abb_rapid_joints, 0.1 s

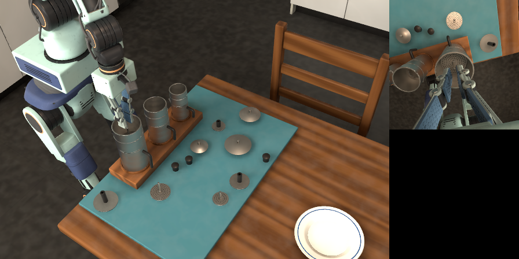R joints 11 11 -8 133 1 37 -19, 348 -108 233, 0 -1 -100, 0 -100 1, 13. Torso joints 410. Base. Camera 1032 -655 1090, -43 53 -74, 82 57 -7
MoveAbsJ [11.2,10.6,-7.5,132.9,1.3,36.6,-19.4], vmax, fine, tool0;
g_MoveTo 13.0;
Set_torso [410.4];
Set_base [0.0,0.0,0.0];

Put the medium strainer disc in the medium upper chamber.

MoveAbsJ [11.1,10.8,-6.8,128.2,1.0,41.0,-22.2], vmax, fine, tool0;
g_MoveTo 32.0;
